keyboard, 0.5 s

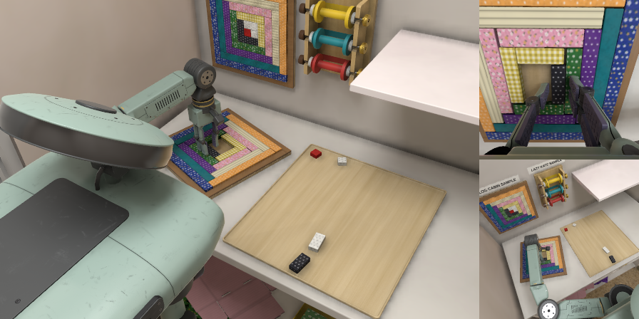R -148 892 1180, 0 100 0, -79 0 -61, 35. Base. Camera 939, -4 63 78, 100 6 0

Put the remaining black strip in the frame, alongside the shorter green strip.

> d38 r18 s71 q16
